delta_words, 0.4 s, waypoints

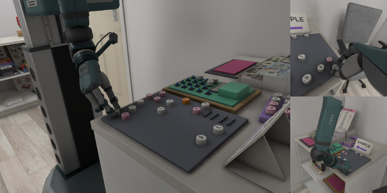R -96 238 478, 49 87 -9, -17 0 -99, 7, tips 15 31 124, 15 62 126, 6 44 74. Camera 1041, -3 40 92, 100 7 0

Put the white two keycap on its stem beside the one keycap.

R up 8 tipaway 0 close 7t501510497i502490497m500500496
